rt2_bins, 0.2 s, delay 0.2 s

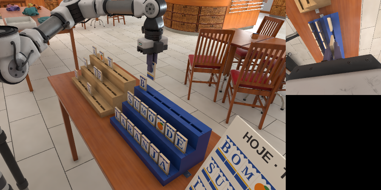R 715 -137 274, 0 0 -100, 100 0 0, 7. Base. Camera 269 -709 592, 49 69 -52, 82 -57 2

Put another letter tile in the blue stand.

0 128 128 123 128 128 128 254 128 128 128
